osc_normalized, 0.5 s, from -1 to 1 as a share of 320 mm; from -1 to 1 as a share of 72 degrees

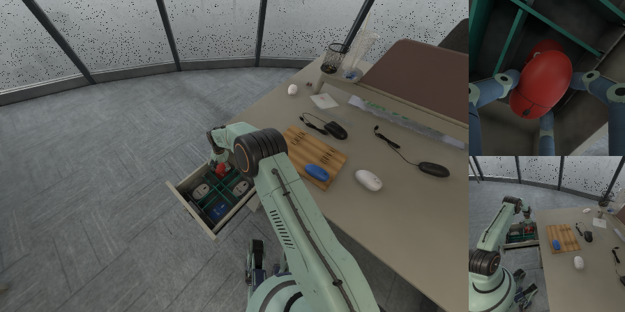R 481 367 69, -1 0 -100, 58 82 -1, 56, tips 0 -41 147, 30 18 146, -28 16 145. Base. Head 9 57. Camera 53 221 845, 54 9 -84, 16 -99 0

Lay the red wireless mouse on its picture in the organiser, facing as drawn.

[0.000, 0.003, -0.035, 0.000, 0.000, 0.021, 0.43, 0.000, 0.000, 0.000, 0.000, 0.000, 0.000, 0.000, 0.000, 0.000, 0.000, 0.000, 0.000, 0.000, 0.000]
